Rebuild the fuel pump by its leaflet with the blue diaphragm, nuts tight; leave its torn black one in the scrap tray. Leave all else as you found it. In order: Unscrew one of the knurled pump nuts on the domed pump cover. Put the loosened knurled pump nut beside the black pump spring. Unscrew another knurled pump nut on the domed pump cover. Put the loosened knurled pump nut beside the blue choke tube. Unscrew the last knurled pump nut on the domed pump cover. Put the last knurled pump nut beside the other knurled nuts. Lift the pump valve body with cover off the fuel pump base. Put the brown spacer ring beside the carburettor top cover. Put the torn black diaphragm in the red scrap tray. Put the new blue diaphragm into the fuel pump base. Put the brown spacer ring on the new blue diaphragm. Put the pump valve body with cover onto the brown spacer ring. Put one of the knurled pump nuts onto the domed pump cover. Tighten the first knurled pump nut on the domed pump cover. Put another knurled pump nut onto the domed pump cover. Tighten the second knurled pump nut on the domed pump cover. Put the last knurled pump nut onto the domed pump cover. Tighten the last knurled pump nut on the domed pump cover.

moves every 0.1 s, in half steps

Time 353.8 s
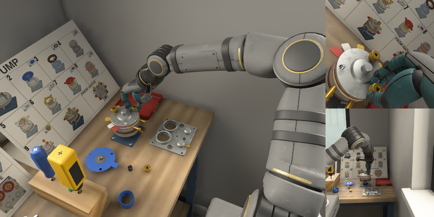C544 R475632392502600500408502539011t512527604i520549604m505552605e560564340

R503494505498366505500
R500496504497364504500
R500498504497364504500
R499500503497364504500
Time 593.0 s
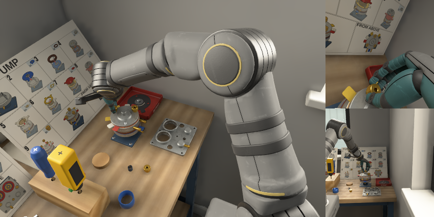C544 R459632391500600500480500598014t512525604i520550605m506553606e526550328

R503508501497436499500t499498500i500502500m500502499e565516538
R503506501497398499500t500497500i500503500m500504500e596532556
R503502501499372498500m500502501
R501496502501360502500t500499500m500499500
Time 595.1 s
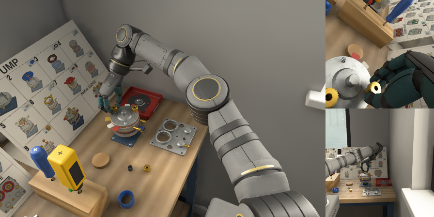C544 R459633392500600500430500429015t513525605i521552606m506552605e522589350

Rt500503499i499497499m500499499
Rt501511497i499494498m500497498
Rt502518495i498492497m499494497
Rt502519494i498491497m499493497
R500500500500516500500i498490496m499493497
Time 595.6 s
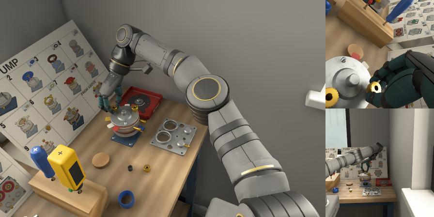C544 R459633392500600500430500429011t512527604i520551606m505550605e522590350

R500500500500546500500m500493497
R500500500500574500500t503518494
R500498500500600500500
R500500500501614502500
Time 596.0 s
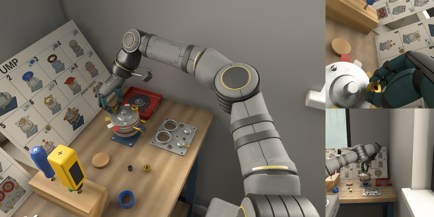C544 R459633392501600501407501462011t512527604i521550605m505550604e537583352

R500500500501624502500
R499500498499628503500e538376440
R499502498499628503500
R499502498499628503500
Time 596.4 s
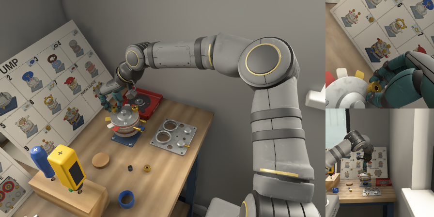C544 R459633392502600500405502532011t511527604i521550605m505550604e545565344

R499500498502618504500
R500496500502608504500e402414401
R500496500502600504500
R498496501501602502500
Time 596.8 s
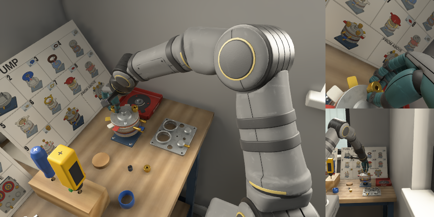C544 R459633391500600499440501580011t511527604i521551605m505551605e531550329

R498498501501608502500e454502487
R496498502502618499500e460524514
R496498502504624500500e462548540
R496498502504628498500e457570558
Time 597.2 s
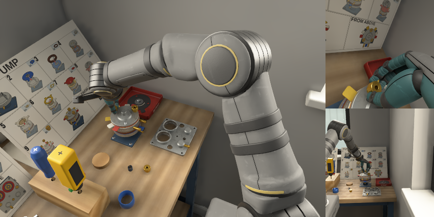C544 R459633391500600499500501600011t511527604i521551605m505551605e525552329

R496496502504630498500e450592566
R496496502502630499500t505517494i497489496e441612566
R498498501500630500500e425618547
R500498500500626500500
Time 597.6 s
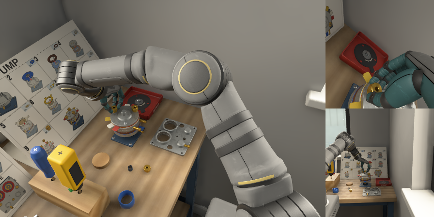C544 R459633392499600500566501575011t512527604i520549605m505552605e516567339

R502500499499618498500
R501500497499594498500
R501500497499560498500
hold
